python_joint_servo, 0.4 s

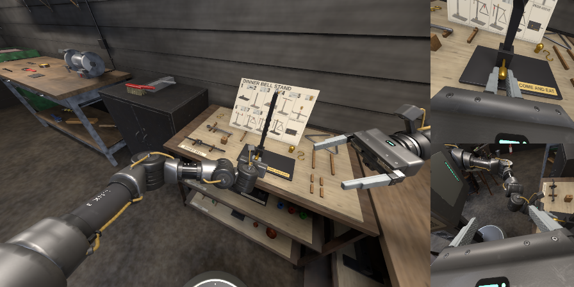R joints 77 88 -59 128 -39 50 -102, 364 -283 1070, 2 92 -40, 100 -2 0, 110. L joints 69 -4 -96 89 -8 -66 92, 588 -191 841, 80 -43 -42, -48 -88 -1, 17. Torso joints 630. Base. Head 0 41. Camera 134 0 1334, 75 0 -66, 0 -100 0
right.servo_j([1.347, 1.534, -1.036, 2.234, -0.676, 0.872, -1.779])
right.gripper.move(0.110)
left.servo_j([1.197, -0.063, -1.675, 1.546, -0.137, -1.151, 1.612])
left.gripper.move(0.017)
torso.move(0.630)
base.move(0.000, 0.000, 0.000)
head.move(-0.001, 0.719)

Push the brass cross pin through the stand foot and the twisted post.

left.servo_j([1.198, -0.097, -1.654, 1.445, -0.143, -1.083, 1.594])
left.gripper.move(0.000)
